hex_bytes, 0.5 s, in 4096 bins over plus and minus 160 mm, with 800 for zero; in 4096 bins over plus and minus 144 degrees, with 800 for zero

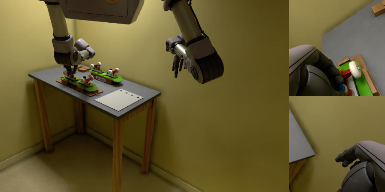R 209 342 1077, 0 100 0, 10 0 100, 96, tips 15 -12 123, 26 105 124, 5 106 125, -16 106 122, -40 102 103. L -465 471 1314, 0 100 0, 90 0 -43, 13, tips 15 -33 125, 22 -61 126, 5 -61 126, -11 -40 66, -27 -38 60. Base. Camera 1348, 4 43 90, 100 -8 0

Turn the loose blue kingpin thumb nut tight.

8008008008008008000008008008008008008008008008008008008008008008007F480B80B7FE7FEB2BFFF80D7987D37F282D7DF8008537DD8038017CF8008007D2800800800
